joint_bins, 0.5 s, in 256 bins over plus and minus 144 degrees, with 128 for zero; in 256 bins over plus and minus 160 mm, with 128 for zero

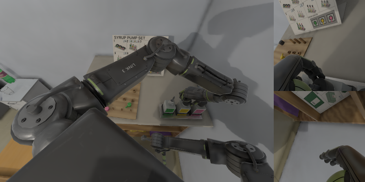R joints 57 2 -125 93 -135 95 -82, 241 -77 686, -35 -56 -75, 91 -4 -40, 96, tips 15 -12 123, 21 106 124, 4 106 125, -13 107 122, -28 104 102. L joints 93 -6 -110 72 83 -105 152, 480 -3 939, -2 -1 -100, -24 -97 1, 34, tips 16 -22 124, 24 -70 125, 6 -71 125, -10 -40 65, -21 -39 59. Torso joints 459. Base. Head 37 53. Camera 82 44 1419, 47 36 -80, 61 -79 0

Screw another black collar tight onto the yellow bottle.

128 128 128 128 128 128 128 255 128 128 128 128 128 128 128 128 128 128 128 128 128 128 128 131 142 126 153 106 149 95 45 128 123 127 128 131 128 128 132 127 128 128 125 128 128 125 128 128 128 128 128 128
